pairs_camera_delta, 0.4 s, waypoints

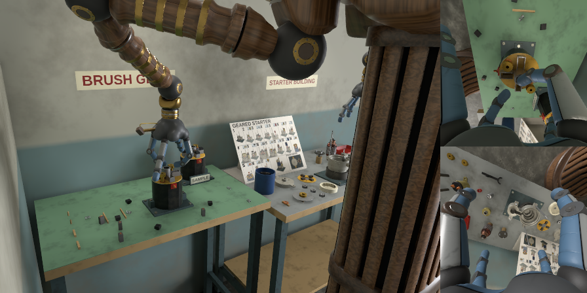R 691 -135 1500, -3 95 31, -99 2 -16, 195, tips 0 -110 179, 109 0 179, 0 109 179, -109 0 179. L -181 70 1104, -5 95 31, -99 -10 14, 27, tips 0 24 163, 144 0 160, 0 -23 163, -146 0 157. Base. Camera 1373, 3 -95 -31

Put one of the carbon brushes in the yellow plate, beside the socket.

R: position x=+1 y=+0 z=+0 rotation rx=+0.0 ry=+0.0 rz=+0.1 thumb thumb_x=+0 thumb_y=+0 thumb_z=+0 index index_x=+0 index_y=+0 index_z=+0 middle middle_x=+0 middle_y=+0 middle_z=+0 ring ring_x=+0 ring_y=+0 ring_z=+0 | L: position x=+84 y=+32 z=-37 rotation rx=-0.6 ry=-19.6 rz=+0.0 grip=-6 thumb thumb_x=+0 thumb_y=-1 thumb_z=+0 index index_x=+2 index_y=+0 index_z=-2 middle middle_x=+0 middle_y=+1 middle_z=-1 ring ring_x=+0 ring_y=+0 ring_z=+1 | base forward=+0 left=+0 turn_left=+0.0
